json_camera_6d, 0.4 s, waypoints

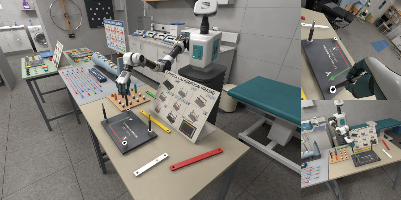R -153 -42 1041, 3 87 49, -42 45 -79, 4, tips 18 40 124, 22 60 123, 4 59 122, -10 40 66, -21 39 60. Base. Camera 1466, -4 -86 -52
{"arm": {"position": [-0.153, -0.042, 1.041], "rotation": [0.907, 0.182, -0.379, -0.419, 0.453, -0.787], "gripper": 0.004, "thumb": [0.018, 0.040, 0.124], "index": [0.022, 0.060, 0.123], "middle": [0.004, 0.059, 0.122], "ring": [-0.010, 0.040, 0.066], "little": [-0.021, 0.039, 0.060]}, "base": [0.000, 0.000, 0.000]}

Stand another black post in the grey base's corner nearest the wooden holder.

{"arm": {"position": [-0.152, -0.035, 1.046], "rotation": [0.908, 0.190, -0.374, -0.419, 0.459, -0.784], "gripper": 0.000, "thumb": [0.017, 0.055, 0.118], "index": [0.021, 0.052, 0.120], "middle": [0.005, 0.053, 0.120], "ring": [-0.010, 0.040, 0.066], "little": [-0.021, 0.039, 0.060]}, "base": [0.000, 0.000, -0.001]}
